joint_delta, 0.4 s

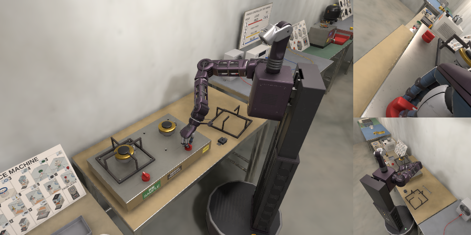R joints 85 8 -117 107 36 -43 73, 391 148 118, -3 4 -100, 57 82 2, 9, tips 12 28 105, 20 48 106, 6 50 105, -9 36 47, -18 36 43. Torso joints 741. Base. Camera 188 1076 1030, 22 -76 -61, -96 -28 0

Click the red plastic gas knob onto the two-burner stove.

R503499501499506501498522t500489499i500513499m500511500r500500503l500498502 B500500500
